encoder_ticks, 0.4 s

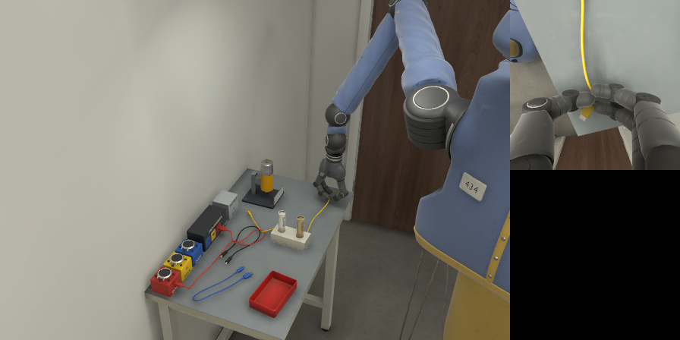R joints 68 137 -133 118 -29 -10 139, -103 -735 28, 1 -3 -100, 17 -99 4, 0, tips 0 -12 158, 15 3 160, -15 9 159. Torso joints 827. Base. Camera 1133 431 1243, -50 -67 -54, -79 61 -2
2819,3609,532,3394,1722,1933,3634,0,0,-12,158,15,3,160,-15,9,159,827,0,0,2048

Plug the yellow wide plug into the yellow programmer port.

2813,3612,539,3396,1719,1937,3636,0,0,-8,157,15,1,159,-15,7,159,827,0,0,2048
